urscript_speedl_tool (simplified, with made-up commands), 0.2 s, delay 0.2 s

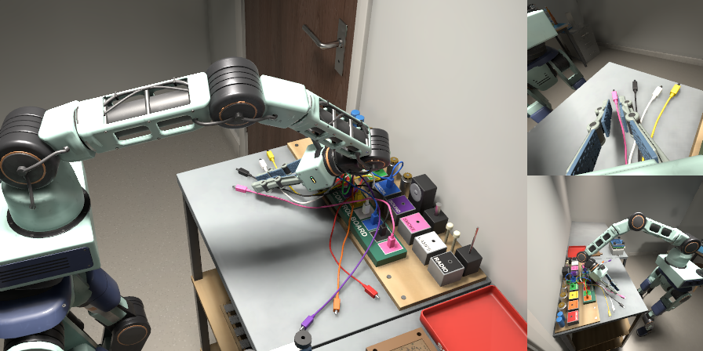R -1 964 1044, -77 57 28, 34 0 94, 17. Base. Camera 1009, 0 67 74, 100 0 0

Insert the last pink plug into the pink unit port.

speedl(in_tool([-0.005, -0.001, 0.069, 0.00, 0.00, 0.00]), a=5)
rq_move(224)
set_base([0.000, 0.000, 0.00])
